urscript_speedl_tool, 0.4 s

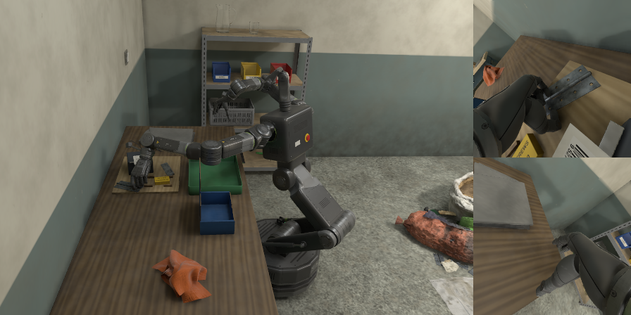R -54 825 2167, 0 100 0, -78 0 63, 96, tips 15 -12 123, 21 106 124, 4 106 125, -13 107 122, -28 104 102. L -417 960 1527, -1 100 -3, 25 3 97, 19, tips 16 -23 106, 17 -70 106, 7 -43 70, -10 -40 61, -21 -39 55. Base. Camera 967, 2 46 89, 100 -4 0

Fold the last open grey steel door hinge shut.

speedl(in_tool([0.000, 0.000, 0.000, 0.00, 0.00, 0.00]), a=5) # right
rq_move(0) # right
set_thumb([0.000, 0.000, 0.000]) # right
set_index([0.000, 0.000, 0.000]) # right
set_middle([0.000, 0.000, 0.000]) # right
set_ring([0.000, 0.000, 0.000]) # right
set_little([0.000, 0.000, 0.000]) # right
speedl(in_tool([0.000, 0.004, -0.013, -0.52, 0.01, 0.00]), a=5) # left
rq_move(245) # left
set_thumb([0.000, -0.004, -0.002]) # left
set_index([0.002, 0.000, -0.002]) # left
set_middle([0.000, 0.000, -0.007]) # left
set_ring([0.000, -0.002, -0.006]) # left
set_little([-0.002, 0.000, -0.003]) # left
set_base([0.000, 0.000, 0.000])
